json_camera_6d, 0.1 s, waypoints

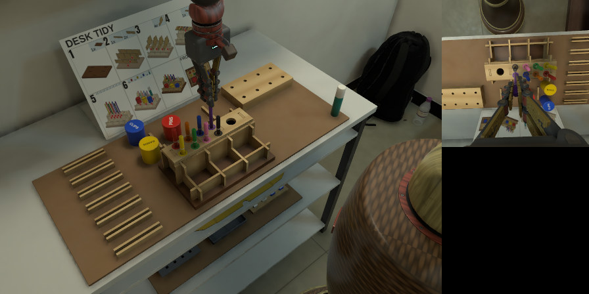R -26 -127 950, 2 68 73, -79 45 -41, 7. Base. Camera 1604, -1 -68 -74
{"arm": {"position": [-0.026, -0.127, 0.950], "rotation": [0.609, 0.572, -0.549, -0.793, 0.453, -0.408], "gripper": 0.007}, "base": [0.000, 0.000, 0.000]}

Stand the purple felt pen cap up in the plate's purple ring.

{"arm": {"position": [-0.027, -0.124, 0.954], "rotation": [0.610, 0.582, -0.538, -0.793, 0.452, -0.409], "gripper": 0.000}, "base": [0.000, 0.001, 0.000]}
